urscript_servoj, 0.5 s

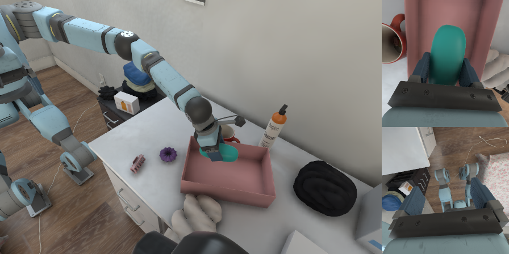R joints 103 9 -84 93 -77 97 -94, 507 64 337, 0 0 -100, 0 -100 0, 94. L joints 85 27 -92 39 72 -64 -134, 895 426 129, 40 21 -89, 47 -88 0, 57. Torso joints 176. Camera 1071 37 644, -43 56 -71, 76 65 6
servoj([1.7980, 0.1537, -1.4622, 1.6185, -1.3374, 1.7001, -1.6490]) # right
rq_move(0) # right
servoj([1.4881, 0.4645, -1.6064, 0.6811, 1.2483, -1.1200, -2.3430]) # left
rq_move(100) # left
set_torso([0.176])

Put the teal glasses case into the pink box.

servoj([1.4230, 0.4383, -1.5949, 0.6287, 1.2288, -1.0593, -2.3483]) # left
rq_move(127) # left
